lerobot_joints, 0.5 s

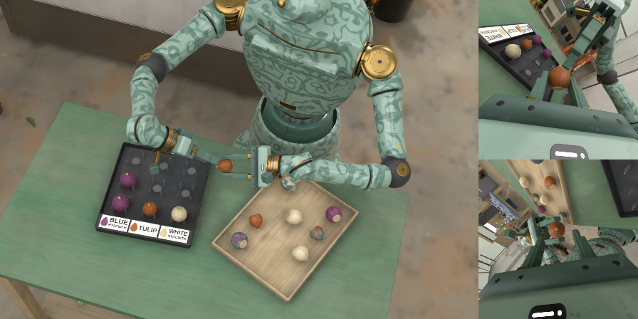R joints 97 26 -59 64 -96 115 14, 592 -77 193, -31 74 -59, -27 -67 -69, 54. L joints 76 35 -60 107 -101 38 11, 571 -30 162, 28 -93 -24, -69 -36 62, 39. Torso joints 184. Base. Camera 1446 366 1739, -49 -20 -85, -43 90 3
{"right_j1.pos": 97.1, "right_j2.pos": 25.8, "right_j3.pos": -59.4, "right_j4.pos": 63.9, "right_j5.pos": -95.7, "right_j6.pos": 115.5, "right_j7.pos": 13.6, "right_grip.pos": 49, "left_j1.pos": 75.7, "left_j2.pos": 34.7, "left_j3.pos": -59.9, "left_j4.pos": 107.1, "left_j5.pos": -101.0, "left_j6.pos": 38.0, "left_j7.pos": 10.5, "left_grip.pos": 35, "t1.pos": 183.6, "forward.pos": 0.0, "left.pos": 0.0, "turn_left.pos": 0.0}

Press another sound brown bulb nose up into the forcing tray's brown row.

{"right_j1.pos": 88.7, "right_j2.pos": 25.0, "right_j3.pos": -53.3, "right_j4.pos": 72.7, "right_j5.pos": -96.7, "right_j6.pos": 105.9, "right_j7.pos": 25.0, "right_grip.pos": 49, "left_j1.pos": 75.7, "left_j2.pos": 34.7, "left_j3.pos": -59.9, "left_j4.pos": 107.0, "left_j5.pos": -101.0, "left_j6.pos": 38.0, "left_j7.pos": 10.4, "left_grip.pos": 29, "t1.pos": 184.1, "forward.pos": 0.0, "left.pos": 0.0, "turn_left.pos": 0.0}
